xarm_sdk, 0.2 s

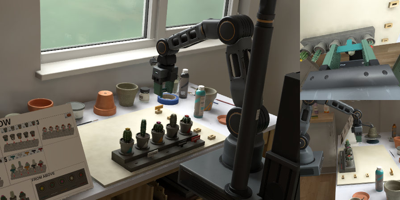R 483 10 226, 4 -1 -100, 1 -100 1, 51. Base. Camera -789 1238 846, 69 -63 -35, -65 -75 7
arm.set_servo_cartesian([482.5, 9.6, 226.4, 179.7, -2.1, 0.6])
arm.set_gripper_position(460)
base.move(0.0, 0.0, 0.0)

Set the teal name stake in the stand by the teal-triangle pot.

arm.set_servo_cartesian([454.0, 56.8, 231.5, 180.0, -1.8, 0.6])
arm.set_gripper_position(372)
